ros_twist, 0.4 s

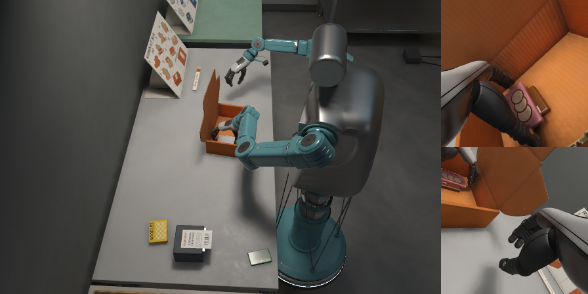R 516 -385 124, 12 13 -98, 68 71 18, 32, tips 15 24 125, 21 71 125, 4 71 125. L 469 -91 31, 2 1 -100, -99 -10 -2, 96, tips 15 11 123, 21 -104 125, 4 -105 126. Base. Camera 51 1148 1485, 22 -61 -76, -95 -32 -2

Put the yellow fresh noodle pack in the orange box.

right_twist: {linear: {x: 0.000, y: 0.000, z: 0.000}, angular: {x: 0.00, y: 0.00, z: 0.00}}
right_gripper: {position: 0.032}
right_thumb: {thumb_x: 0.000, thumb_y: 0.000, thumb_z: 0.000}
right_index: {index_x: 0.000, index_y: 0.000, index_z: 0.000}
right_middle: {middle_x: 0.000, middle_y: 0.000, middle_z: 0.000}
left_twist: {linear: {x: -0.001, y: -0.001, z: 0.117}, angular: {x: 0.00, y: 0.00, z: 0.00}}
left_gripper: {position: 0.096}
left_thumb: {thumb_x: 0.000, thumb_y: 0.000, thumb_z: 0.000}
left_index: {index_x: 0.000, index_y: 0.000, index_z: 0.000}
left_middle: {middle_x: 0.000, middle_y: 0.000, middle_z: 0.000}
cmd_vel: {linear: {x: 0.000, y: 0.000}, angular: {z: 0.000}}
